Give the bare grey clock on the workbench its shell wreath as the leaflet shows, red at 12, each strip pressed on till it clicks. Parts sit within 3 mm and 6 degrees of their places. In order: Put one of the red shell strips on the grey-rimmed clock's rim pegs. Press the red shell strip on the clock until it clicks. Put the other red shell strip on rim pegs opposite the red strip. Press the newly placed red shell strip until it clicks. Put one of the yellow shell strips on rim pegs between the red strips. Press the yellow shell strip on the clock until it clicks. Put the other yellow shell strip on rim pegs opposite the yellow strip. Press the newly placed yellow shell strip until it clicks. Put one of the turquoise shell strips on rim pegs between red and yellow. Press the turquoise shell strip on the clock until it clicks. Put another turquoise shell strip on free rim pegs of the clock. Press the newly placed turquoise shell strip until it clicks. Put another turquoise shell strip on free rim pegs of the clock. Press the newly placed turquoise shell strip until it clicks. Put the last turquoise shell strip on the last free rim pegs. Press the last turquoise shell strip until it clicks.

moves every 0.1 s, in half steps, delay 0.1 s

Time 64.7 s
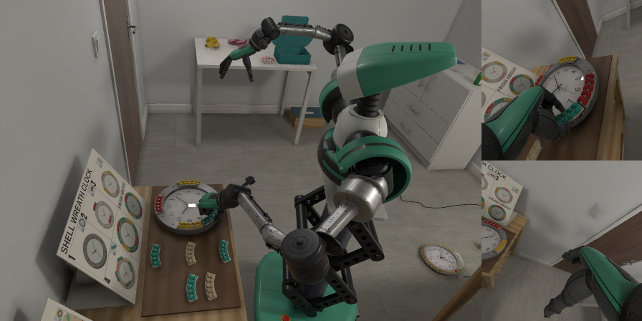C538 R508633553500600500400500509096t515488623i521606624m504606625r487607622l472604602e608599588 L493723450498600502581503442011t515471624i515434625m506456566r490459559l478460554e551652361

L502502500
hold
hold
L500500500
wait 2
Lt500498499i500503499
L500498500t500499500i500499500
Lt500501500
L500496500t500502500i500498500
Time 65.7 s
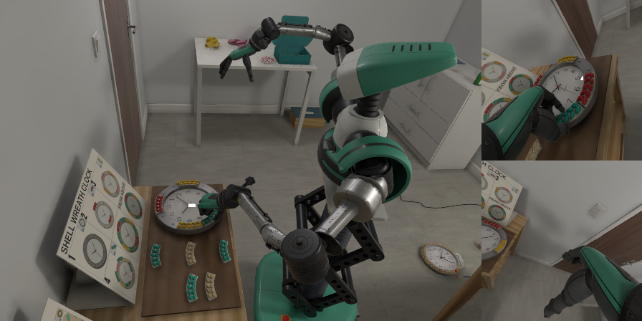C538 R508633553500600500400500509096t515488623i521606624m504606625r487607622l472604602e608599588 L493723450498600502581503442012t515471624i515433625m507456566r490459559l478460554e551652361

L500494500t500503500i500498500
L500492500i500498500
L500490500t500501500i500501500m500500502r500500502l500500502
L500488500i500501500m500501505r500499503l500500503
L500486500t500495500i500505500m500501508r500501507l501501506
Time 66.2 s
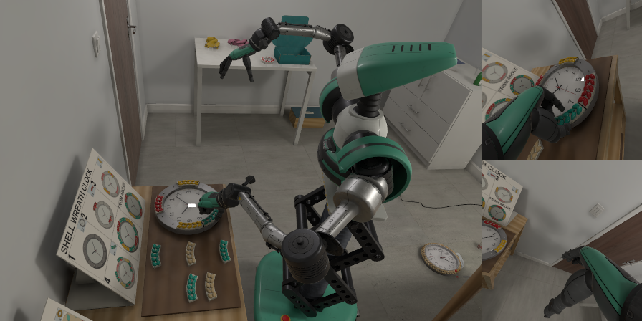C538 R508633553500600500400500509096t515488623i521606624m504606625r487607622l472604602e608599588 L493721450498600502581503442014t515473624i516432625m507456568r490459561l478460555e551651361

L500488500t500490500i500510500
L500490498t500497499i500503499r500501503
Lt500494498i500506498m500500498r500500498l500500498
L500498500t500498500i500504500m499500500r500500501l500501500
Lt500499501i500502501r500500501l500500501
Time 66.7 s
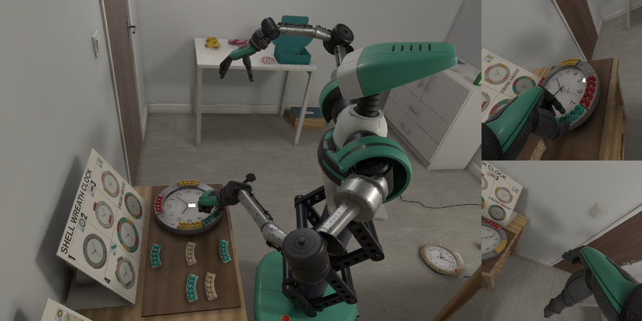C538 R508633553500600500400500509096t515488623i521606624m504606625r487607622l472604602e608599588 L493719450498600502581503442002t515465623i516441624m506457573r490460564l478461558e551651360

L500502500t500500501i500502501m500500502
L500504500t500501500
L500506500t501496499i501505499m500500499r500500499l501500499
L500508500t500499500i500501500m500499500r500501500
L500510500t500499500i500502500
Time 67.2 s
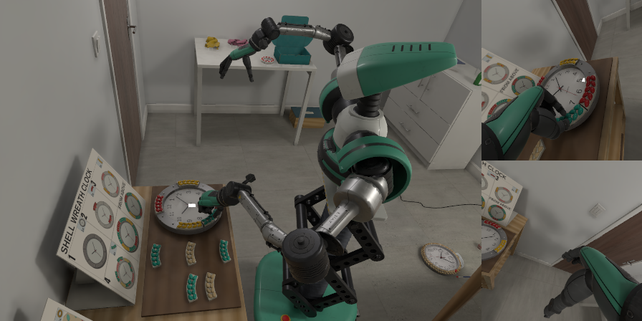C538 R508633553500600500400500509096t515488623i521606624m504606625r487607622l472604602e608599588 L493720450498600502581503442000t515464624i516445625m506457574r490460566l479461559e551651360

L502512500t500497499i501504499m500500498r500500498l500500498
L502512500t500501500i500499500m500501500r500499500l500500501
L502516498t500497499i500502499m500500499r500499499l500499500
L504520498t500496499i500504499m500500498r500499498l500499498
L504524498m500500497r500500497
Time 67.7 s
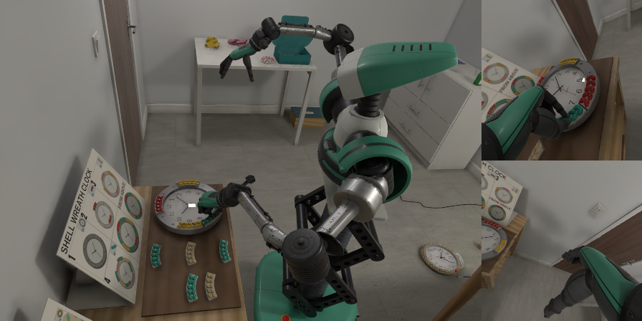C538 R508633553500600500400500509096t515488623i521606624m504606625r487607622l472604602e608599588 L493721450497600502581504442000t515464624i516446625m506456573r490459565l479460558e551652361

L504530498m500500497r500500497
L504534498m500500497r500500497l500500498
L498502500500500500500
Lm500500497r500499498l500499498
L496502500r500499498
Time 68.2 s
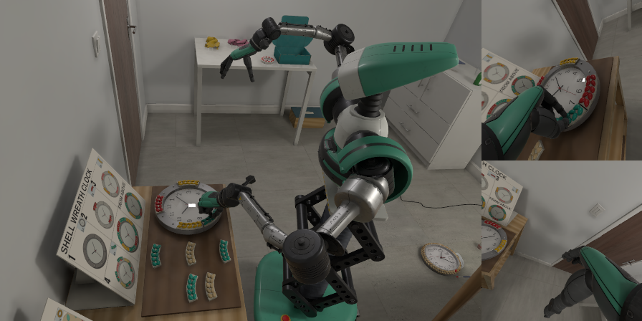C538 R508633553500600500400500509096t515488623i521606624m504606625r487607622l472604602e608599588 L492721451496600503581505442000t515461623i517448624m506456568r490459561l478460555e551652361

hold
Ll501500499
hold
Lt500504501i499492501m500502505r500503504l501503504
L500492500t499511502i498487501l501502506
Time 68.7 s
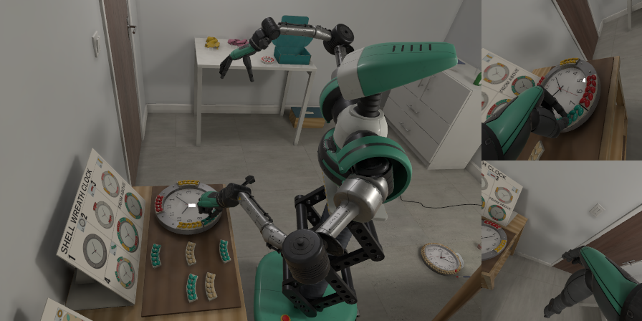C538 R508633553500600500400500509096t515488623i521606624m504606625r487607622l472604602e608599588 L492721451496600503581505442000t515461623i517448624m506457568r490459560l479460554e551652361

L500482500t499519502i498482501
L503474492500494500500t500517501m500500502r500500502l500500503
L508474481500486498500t501508500m500499502
L516482464500474498500t500501499i500497500r500499501
L522492451500464498500r500499501
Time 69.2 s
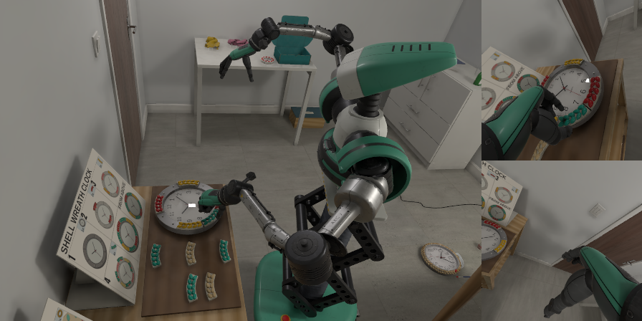C538 R508633553500600500400500509096t515488623i521606624m504606625r487607622l472604602e608599588 L494716447497600502586504450020t515479625i515430625m506457573r490461564l479461560e553650358

L528498436500454498500t500499500m500499501r500499501
L531500428498446496500r500499501
L533510423498442496500
L533524425498442496500
L530532434498450496500e522496485
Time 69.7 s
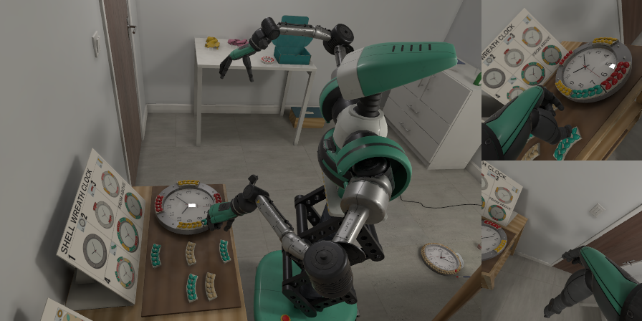C538 R508633553500600500400500509096t515488623i521606624m504606625r487607622l472604602e608599588 L502718429499600501600501494020t515478624i515429625m506457574r490460566l479461560e563650351

L524530447498460496500
L514524464498474498500
L510520481498486498500
L505512491
L502506498500498500500
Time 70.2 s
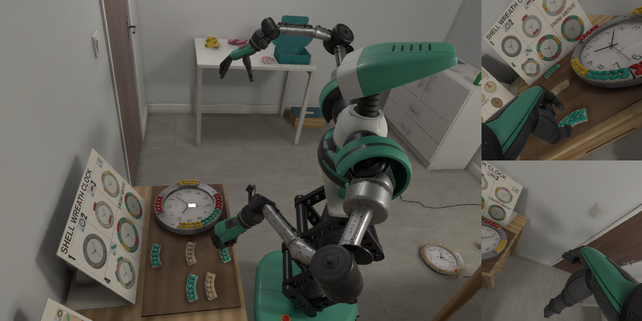C538 R508633553500600500400500509096t515488623i521606624m504606625r487607622l472604602e608599588 L506724420500600500599500516020t515478624i515429625m506457574r490460566l479461560e566650349

hold
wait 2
L500502500
L500506500
L500510500
L500510500
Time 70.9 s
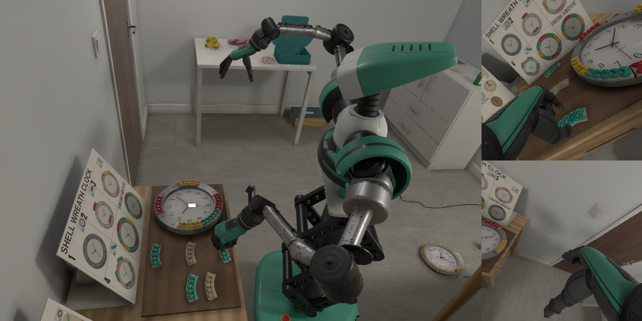C538 R508633553500600500400500509096t515488623i521606624m504606625r487607622l472604602e608599588 L505725420500600500599500516020t515478624i515429625m506457574r490460566l479461560e566651350

L500510500
L500512500
L500512500
L500510500
L500510500
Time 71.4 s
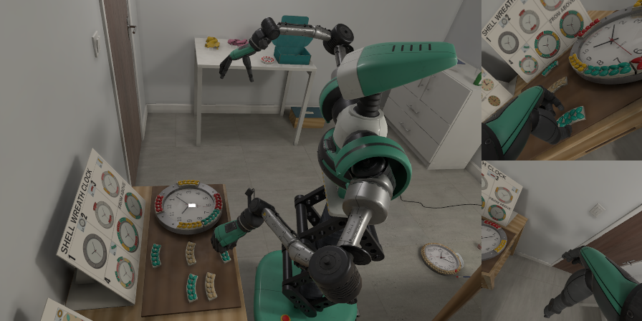C538 R508633553500600500400500509096t515488623i521606624m504606625r487607622l472604602e608599588 L505728420500600500599500516020t515478624i515429625m506457574r490460566l479461560e565652350

L500512500
L502510500t500495500i500505500
L502506500t500490500i501510500
L500502500t500496499i500504499l500499499
Lt500494499i500506499m500500497r500500498l500500498
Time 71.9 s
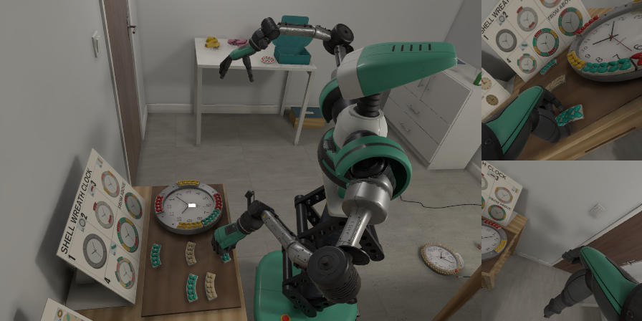C538 R508633553500600500400500509096t515488623i521606624m504606625r487607622l472604602e608599588 L506730420500600500599500516012t515473625i515434626m506457574r490460566l479461560e565653350

R500500500 Lr500500497l501500497
Lt501493499i501507499m500500497l501500497
Lm500500497r500500497
Lm500500497r500500497l500500498
Lm500500497l500499498
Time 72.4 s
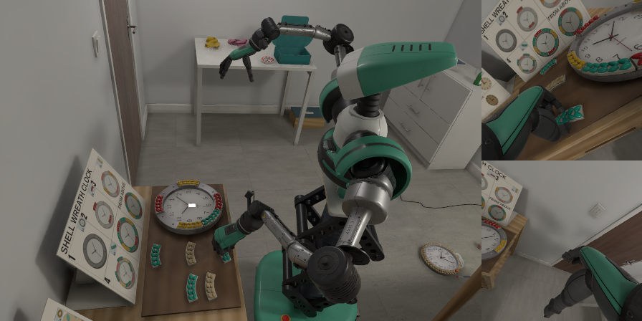C538 R508633553500600500400500509096t515488623i521606624m504606625r487607622l472604602e608599588 L505730420500600500599500516012t515472624i515435626m507456570r491460561l479461556e565653350

L500496500m500500497r499499498
L500484500
L500470500
L500456500r500499499l500499499
L497446504
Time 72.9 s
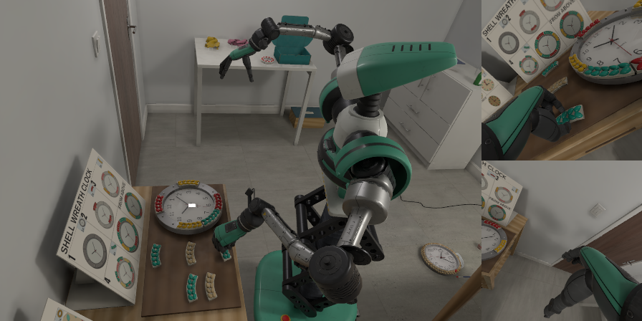C538 R508633553500600500400500509096t515488623i521606624m504606625r487607622l472604602e608599588 L505725420500600500599500516011t515472625i515435626m507456567r490459560l479460554e566651349

L486442516500504500500
L472452532500512498500
L454472550500520498500
L438490568500524500500e441512544
L426500582500528500500e431516557
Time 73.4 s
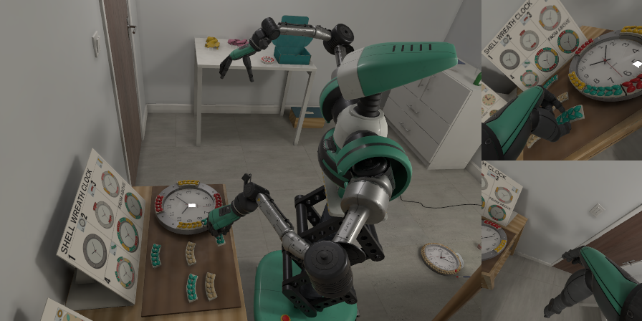C538 R508633553500600500400500509096t515488623i521606624m504606625r487607622l472604602e608599588 L497715430501600500600499504011t515472625i515435626m507456567r490458559l478459554e558651354

L419500591500532500500e430516565
L417500593500534502500e434514571
L417498593502534502500e439510574
L417500593502534502500e443506580
L417500591502532502500e446504585
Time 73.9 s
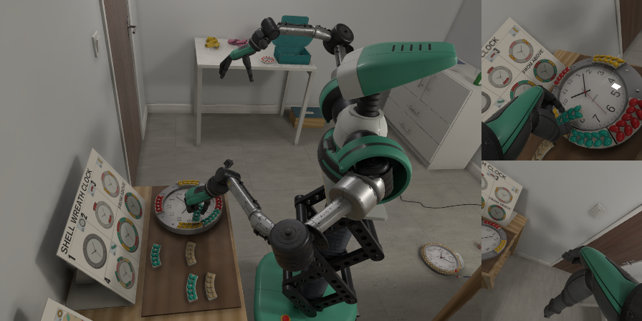C538 R508633553500600500400500509096t515488623i521606624m504606625r487607622l472604602e608599588 L476715453501600500597499475011t515472625i515435626m507456567r490458559l478459554e541654373

L417500591500532502500
L417502593500534502500
L417500593502534502500
L422500586502530502500
L435504573502526502500
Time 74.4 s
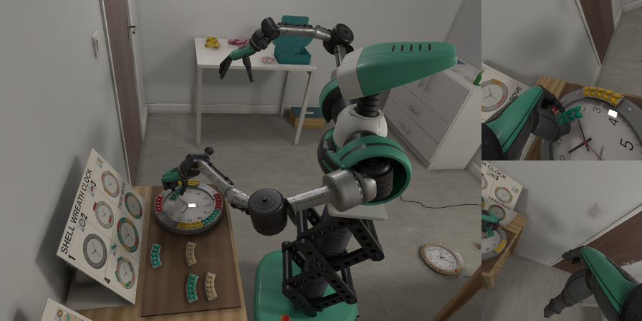C538 R507633553500600500400500509096t515488623i521606624m504606625r487607622l472604602e608599588 L453715479502600499584498446011t515472625i515435626m507456567r490458559l478459554e530654401

L450510555502520504500
L470512532500512504500
L486514514
L494508503
L498504498
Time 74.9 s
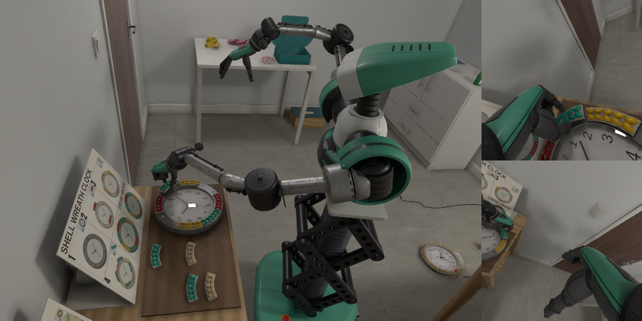C538 R508633553500600500400500509096t515488623i521606624m504606625r487607622l472604602e608599588 L447718485500600499580499440011t515472625i515435626m507456567r490458559l478459554e530655416

hold
hold
hold
L500500500
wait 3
L500502498
L500506496
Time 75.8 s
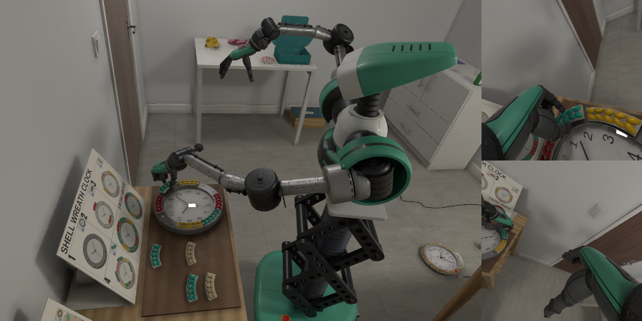C538 R508633553500600500400500509096t515488623i521606624m504606625r487607622l472604602e608599588 L447718485500600500580500440011t515472625i515435626m507456567r490458559l478459554e530655416

L501508496
L502506498
L500506500
L500508500
L500510500
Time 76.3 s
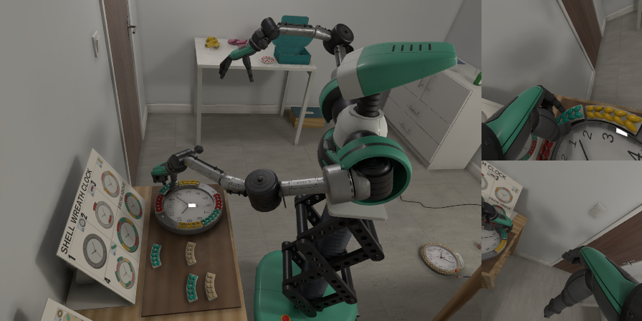C538 R508633553500600500400500509096t515488623i521606624m504606625r487607622l472604602e608599588 L447720484500600500580500440011t515472625i515435626m507456567r490458559l478459554e530656416

L500508500
L500506500
L500504500
L500504500
L500502500
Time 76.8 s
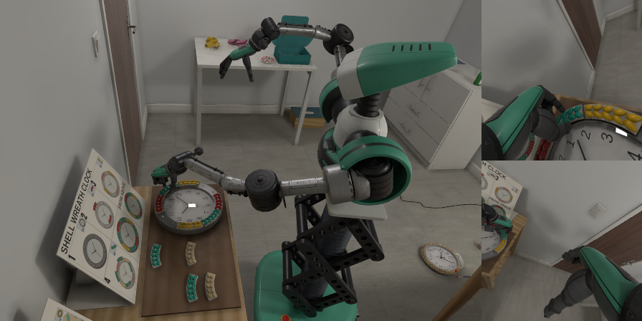C538 R508633553500600500400500509096t515488623i521606624m504606625r487607622l472604602e608599588 L447722484500600500580500440011t515472625i515435626m507456567r490458559l478459554e530656417

hold
hold
hold
Lt500496499i500503499
Lt500499500i500501500
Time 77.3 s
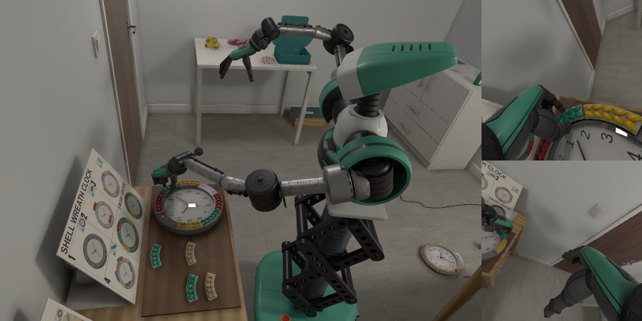C538 R508633553500600500400500509096t515488623i521606624m504606625r487607622l472604602e608599588 L447722484500600500580500440012t515472625i515435625m507456567r490458559l478459554e530657417

L500498500t500501500i500499500
L500496500t500502500i500498500
L500494500t500502500i500498500
L500492500t500502500i500497500
L500490500t500500499i500499500m500500502r500501503l500501502
L500488500t500499500m500499504r500501505l500501504
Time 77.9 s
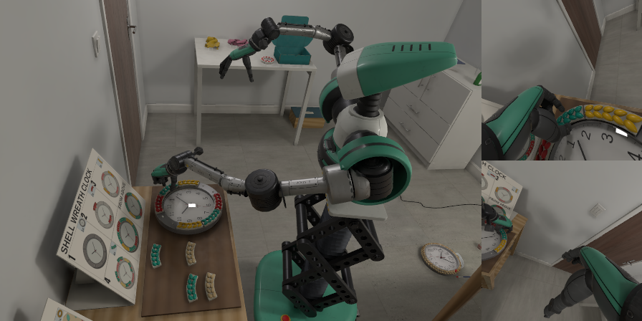C538 R508633553500600500400500509096t515488623i521606624m504606625r487607622l472604602e608599588 L447721484500600500580500440016t515475625i515432626m507456567r490458559l478459554e530656417

L500488500t500494500i500506500m499500507r500501507l501502506
L500488500t500489500i501511500
L502490500t500497499i500505499r500500502l501501502
L502494500t500499500i500502500
Lt500497500i500504500
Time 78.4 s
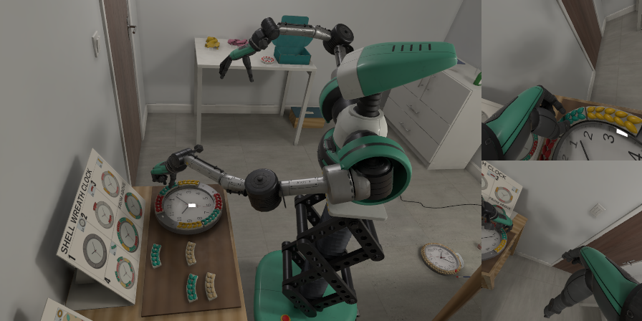C538 R508633553500600500400500509096t515488623i521606624m504606625r487607622l472604602e608599588 L447719484500600500580500440004t515467624i516440625m506456574r490460566l479461560e530655416

L500500500t500498500i500504500
L500502500t500496500
L500504500t500497499i500504499
L500506500t499500500i500500501
L500508500t500499500i500501500
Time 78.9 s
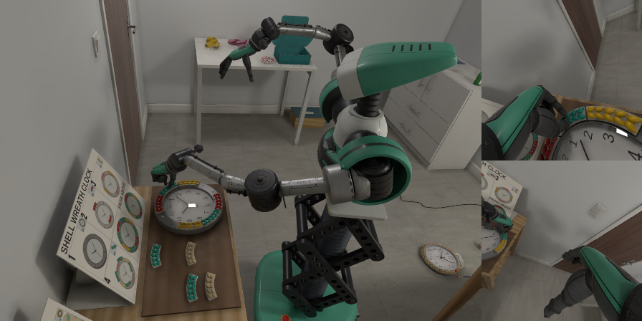C538 R508633553500600500400500509096t515488623i521606624m504606625r487607622l472604602e608599588 L447719484500600500580500440000t515464624i516444625m506456574r490460566l479461560e530655416

L502510500t500496499i501505498m500500498r500500498l500499498
L502510500t500499501i500500499m501500500r500500501l500499500
L500512500i500499500r500500501
L500518498t500498500i500502500m500500501r500500501l500500501
L500522498t501499500i500499501
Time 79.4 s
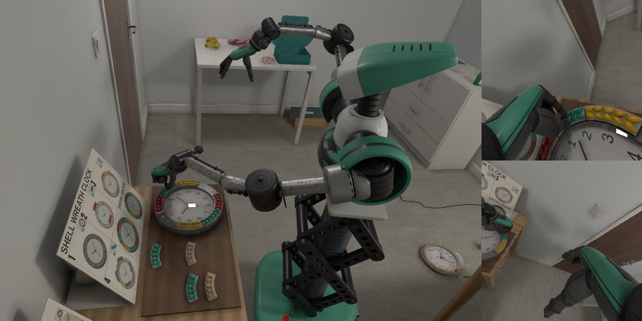C538 R508633553500600500400500509096t515488623i521606624m504606625r487607622l472604602e608599588 L447720485500600500580500440000t514464625i516444625m507456574r490460566l479460559e530656417

L500528496
L500532496t502499500
L500534496i500499500
L496504500t502498500
L498504498
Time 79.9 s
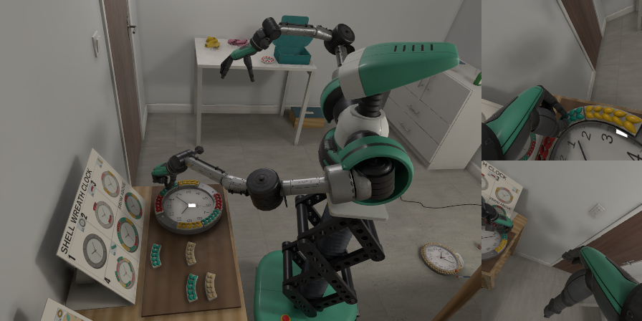C538 R509633553500600500400500509096t515488623i521606624m504606625r487607622l472604602e608599588 L447721484499600500580500440000t514464624i516443626m506456574r490460566l479461559e530656418

Lt502498500
hold
Lt501497499
Lt501497499
Lt501498499
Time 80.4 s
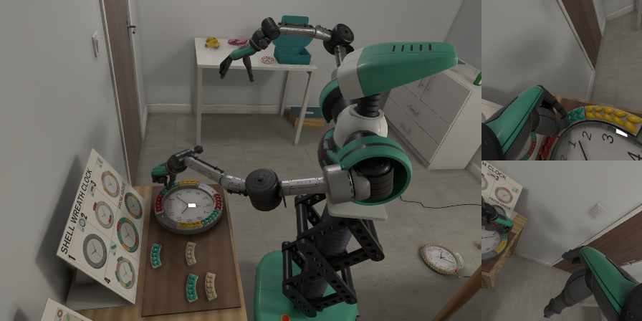C538 R508633553500600500400500509096t515488623i521606624m504606625r487607622l472604602e608599588 L447720484500600499580500440000t515463625i516443626m506456574r490460566l479461559e530656417

L500496498t501505499i499494500
L500486498t501512499i499489500
L500478488502498500500t500515500i499487500
L500478472502492500500t499511501
L501486445500482500500t499505501
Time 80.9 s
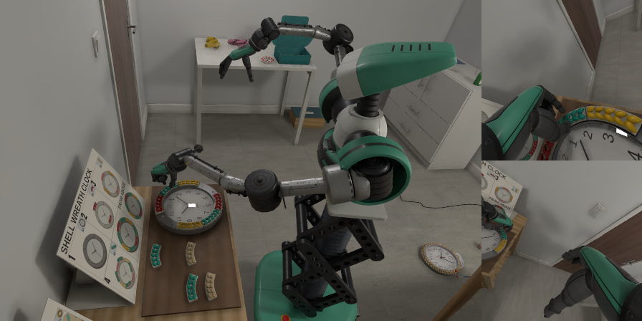C538 R507633553500600500400500509096t515488623i521606624m504606625r487607622l472604602e608599588 L447718483500600500581500441016t516475624i515432626m506456574r490460566l479461559e530655412

L502494423500474500500
L503500399500468500500
L504500385500464500500e515494407
L503500379500462498500e519490413
L503500379500462498500
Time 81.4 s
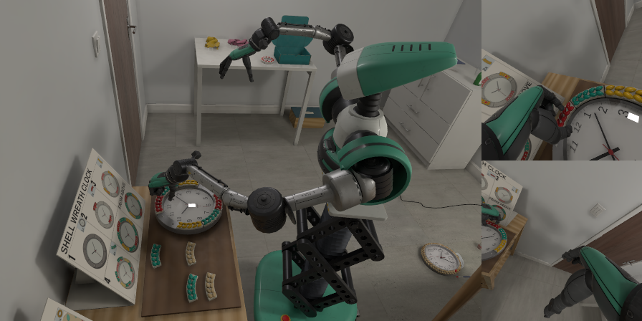C538 R507633553500600500400500509096t515488623i521606624m504606625r487607622l472604602e608599588 L448716460500600500593501464020t515478625i515429626m506456574r490460566l479461559e533654391

L505500378498460498500
L505500378498460500500
R500500500 L503508377500460500500
L503522377500462498500e530494448
L503530393498466498500
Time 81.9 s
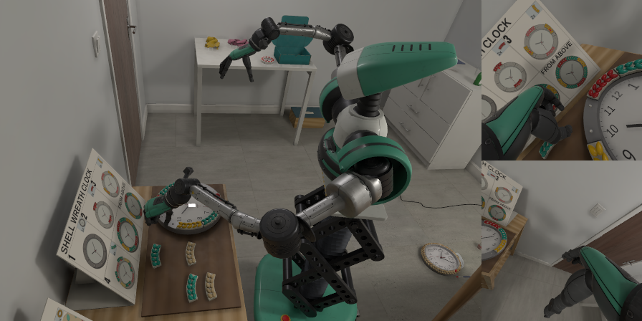C538 R508633553500600500400500509096t515488623i521606624m504606625r487607622l472604602e608599588 L449718428500600501600500499020t515478625i515429626m506456574r490460566l479461559e541654374

L503528415498472500500
L503526443500480500500
L500518466500488500500
L500512486
L500506496
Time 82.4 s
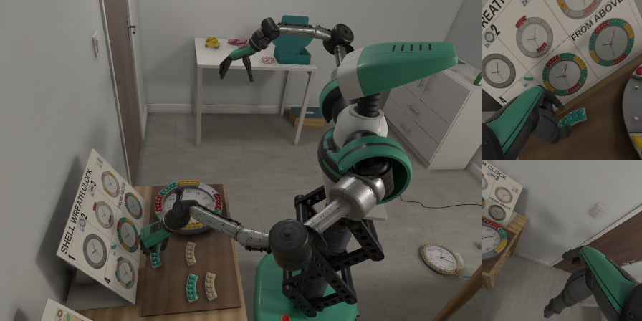C538 R508633553500600500400500509096t515488623i521606624m504606625r487607622l472604602e608599588 L449724411500600501598500518020t515478625i515429626m506456574r490460566l479461559e544655370

hold
hold
hold
hold
L500504502
L500508504
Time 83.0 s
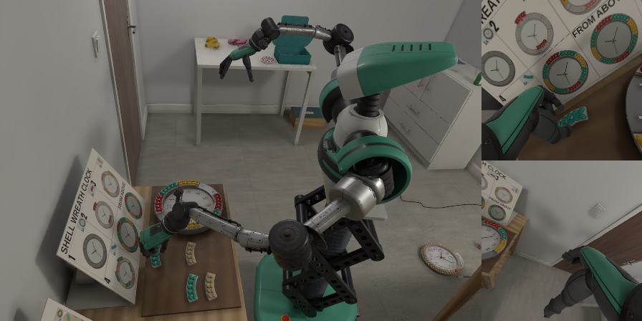C538 R508633553500600500400500509096t515488623i521606624m504606625r487607622l472604602e608599588 L449725411500600500598500518020t515478625i515429626m506456574r490460566l479461559e544655370

L500510504
L500508502
L500510500
L502510498
L502510498
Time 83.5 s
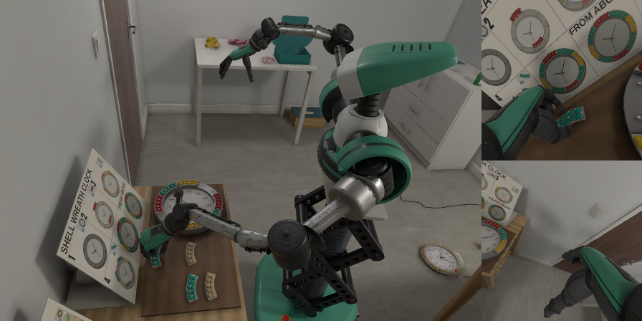C538 R508633553500600500400500509096t515488623i521606624m504606625r487607622l472604602e608599588 L449728411500600500598500518020t515478625i515429626m506456574r490460566l479461559e544657371

L500510500
L500510500
L500508500t500493500i500505500
L500504500t500492500i500506500
L500502502i500506500
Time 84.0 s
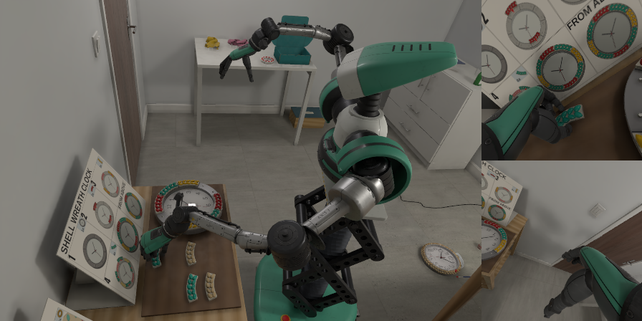C538 R507633553500600500400500509096t515488623i521606624m504606625r487607622l472604602e608599588 L449730411500600500598500518014t515473625i515432626m506456574r490460566l479461559e544658372

hold
L500500500t500495498i500506498
Lt501494498i501507498m500500497r500500497l500500497
L500500500t500492498i501509498
Lm500500497r500500497
Lm500500497r500500497l501499498
L500496500m500500497r500500497l501499498
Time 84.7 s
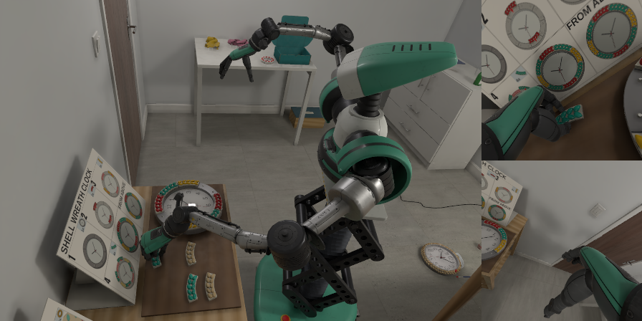C538 R508633553500600500400500509096t515488623i521606624m504606625r487607622l472604602e608599588 L449730411500600500598500518012t515472625i515434626m506456570r490460562l478460556e544658372

L500486500
L500472500t501492498i501507498m500500497r500499498l500500498
L500456500
L500446504500498500500
L502442516500490500500
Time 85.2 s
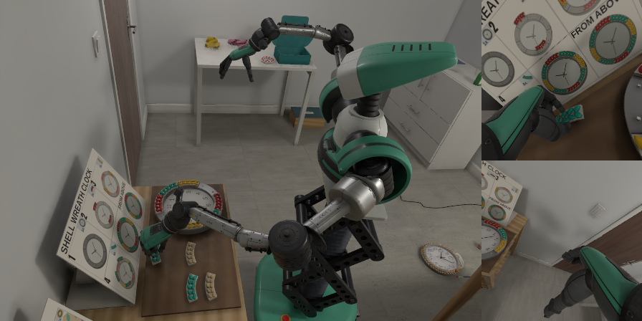C538 R508633553500600500400500509096t515488623i521606624m504606625r487607622l472604602e608599588 L449722412500600500598500518011t515472625i515434626m506456567r490459559l479460554e544655370

L504450536500476500500e482484516
L508472562500460498500e466494547
L511490585498446498500
L511500601498436498500
L511502605498432500500
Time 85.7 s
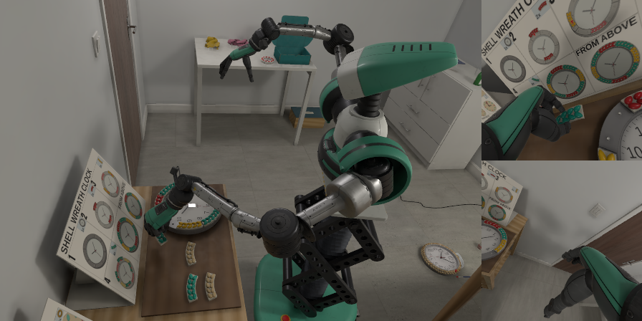C538 R508633553500600500400500509096t515488623i521606624m504606625r487607622l472604602e608599588 L451715428500600501585499553011t515471624i515435625m506456566r490459559l479460554e536655384

L512504593498440500500
L511508571498454500500
L507512543498472500500
L505514522500484500500
L501510506500494500500
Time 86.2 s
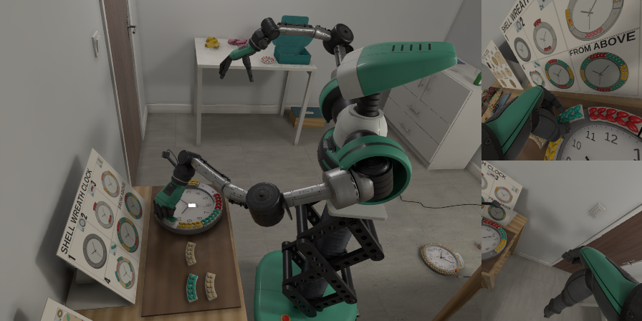C538 R508633553500600500400500509096t515488623i521606624m504606625r487607622l472604602e608599588 L453718444500600500561500579011t515471624i515435625m506456566r490459559l479460554e531658406

hold
hold
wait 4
L500500500
L502504502
L502508504
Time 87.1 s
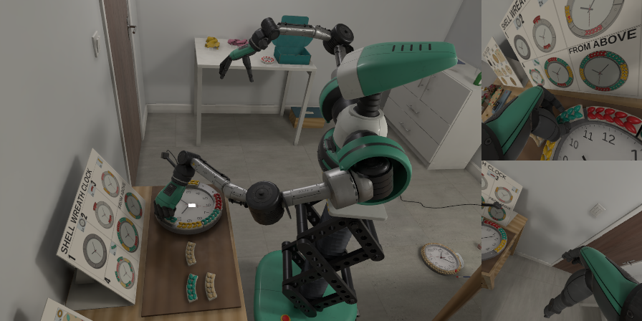C538 R508633553500600500400500509096t515488623i521606624m504606625r487607622l472604602e608599588 L453719444500600500560500580011t515471624i515435625m506456566r490459559l479460554e531658406

L502508502
L500506500
L500508500
L500510500
L500508500
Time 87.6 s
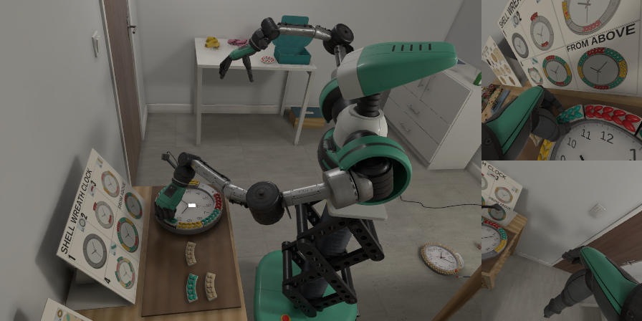C538 R508633553500600500400500509096t515488623i521606624m504606625r487607622l472604602e608599588 L453721445500600500561500580011t515471624i515435625m506456566r490459559l479460554e531659407

L500506500
L500506500
L502506500
hold
L500502500
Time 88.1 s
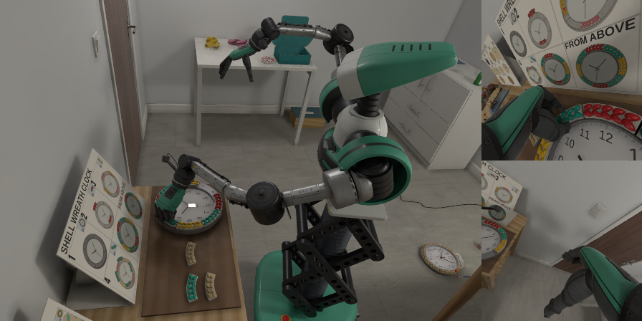C538 R508633553500600500400500509096t515488623i521606624m504606625r487607622l472604602e608599588 L453722445500600500561500580011t515471624i515434626m506456566r490459559l479460554e532660408

hold
hold
hold
Lt500496499i500505499
L500498500t500499500i500501500
Lt500501500i500499500
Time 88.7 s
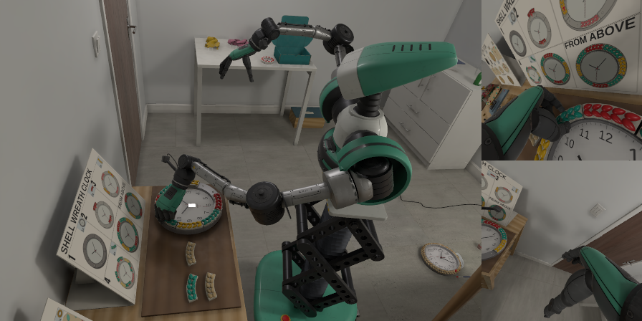C538 R508633553500600500400500509096t515488623i521606624m504606625r487607622l472604602e608599588 L453723445500600500561500580011t515471624i515434626m506456566r490459559l479460554e532660408

L500496500t500502500i500499500
L500494500t500502500i500498500
L500492498t500502500i500498500
L500492498t500501500i500500499m500500502r500500502l500500502
L500490500i500501500m500499503r500501504l500502503e497490494
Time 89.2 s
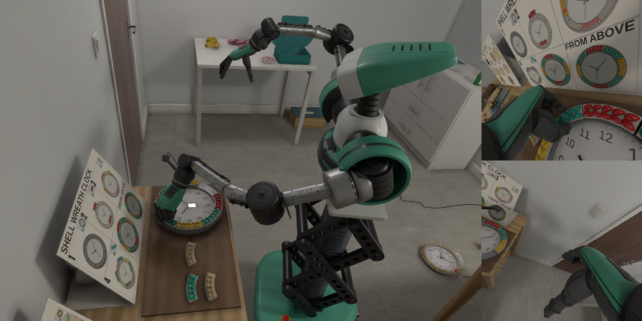C538 R508633553500600500400500509096t515488623i521606624m504606625r487607622l472604602e608599588 L453721445500600500560500580015t515473624i515431626m506456567r490459560l479460554e531659407

L500488502t500496500i500505500m500500508r500501506l500501506
L502488500t500490500i501510500
L502488500t500497499i500504499m500501504
Lt500501500i500502500m500500501
Lt500498500i500504500
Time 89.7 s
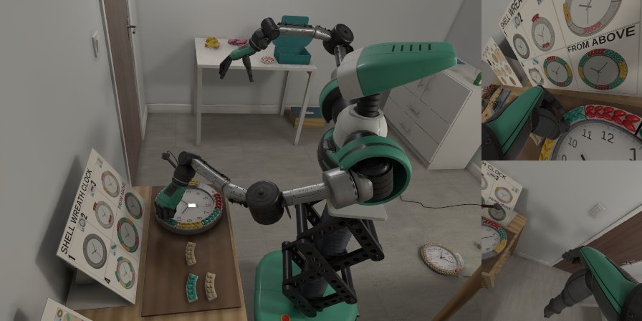C538 R508633553500600500400500509096t515488623i521606624m504606625r487607622l472604602e608599588 L453719445500600500560500580005t515467624i516439625m506456574r490460566l478461560e531658406

Lt500498501i500503501
L500502500t500496500i500505500
L500504500t500499500
L500506500t500495498i501507498m500500499r500500499l501500499
L500508500t500497500i500501500m500500501r500500501l501500500
